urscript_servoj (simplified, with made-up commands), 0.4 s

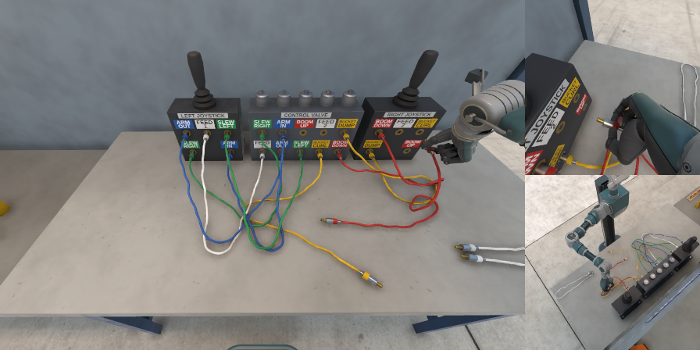R joints 116 73 -118 89 -108 72 -57, 586 -477 131, 46 30 -83, -2 -94 -35, 1, tips 15 36 106, 19 59 109, 7 45 62, -10 44 56, -22 42 51. Torso joints 656. Base. Head 0 47. Camera 132 -6 517, 68 0 -73, 0 -100 0
servoj([2.0284, 1.2801, -2.0613, 1.5510, -1.8785, 1.2524, -0.9991])
rq_move(251)
set_thumb([0.015, 0.036, 0.106])
set_index([0.019, 0.059, 0.109])
set_middle([0.007, 0.045, 0.062])
set_ring([-0.010, 0.044, 0.056])
set_little([-0.022, 0.042, 0.051])
set_torso([0.656])
set_base([0.000, 0.000, 0.0000])
set_head([0.0001, 0.8210])

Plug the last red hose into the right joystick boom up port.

servoj([1.8679, 1.1739, -2.1349, 1.2930, -1.7701, 0.9840, -1.1020])
rq_move(255)
set_thumb([0.021, 0.063, 0.084])
set_index([0.025, 0.031, 0.085])
set_ring([-0.010, 0.044, 0.055])
set_base([0.000, 0.000, 0.0001])
